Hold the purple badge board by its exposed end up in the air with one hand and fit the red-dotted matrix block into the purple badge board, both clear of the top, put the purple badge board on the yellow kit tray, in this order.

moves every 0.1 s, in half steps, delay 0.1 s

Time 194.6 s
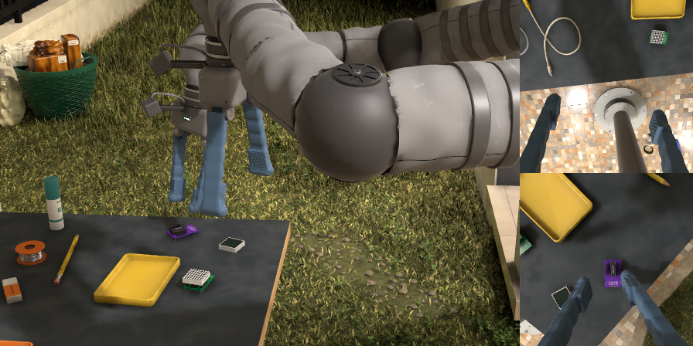C522 R462652590481597485440500580042e558591610 L491609503500600500541500591124e519560426

hold
hold
hold
hold
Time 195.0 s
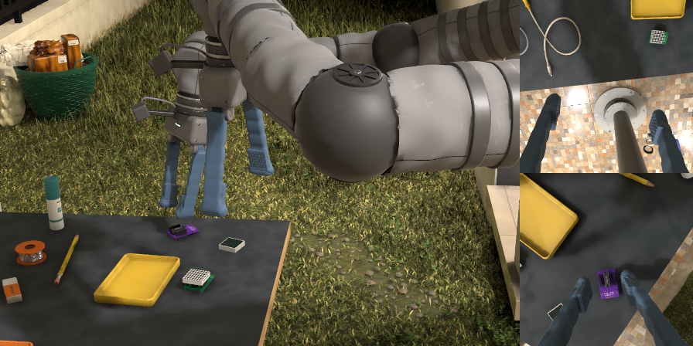C522 R460653590479597486445500583042e557592609 L491609503500600500541500591124e519560426

R498522499
R497544497500502500497
R497556495
R495550496
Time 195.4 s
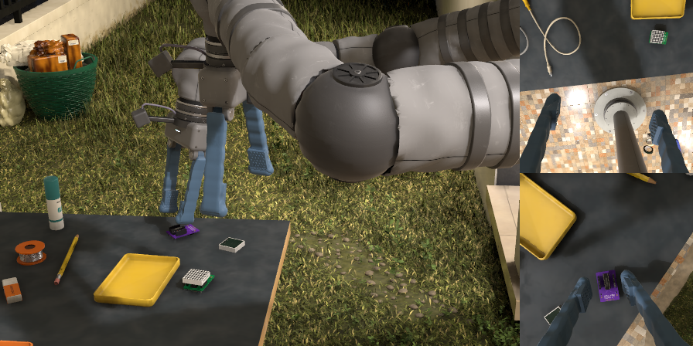C522 R460659590479597486445500584042e557594607 L491609503500600500541500591124e519560426

R497532497
R498518499
hold
R500502500500500500461
